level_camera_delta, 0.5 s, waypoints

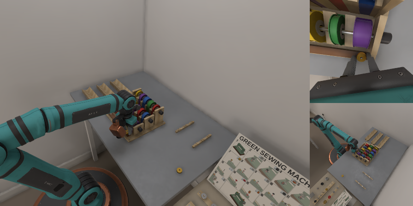R -112 772 732, 0 100 0, 86 0 -51, 31. Camera 811, 4 61 79, 100 -6 0

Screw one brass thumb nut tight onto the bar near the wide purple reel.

R500486500500418500500
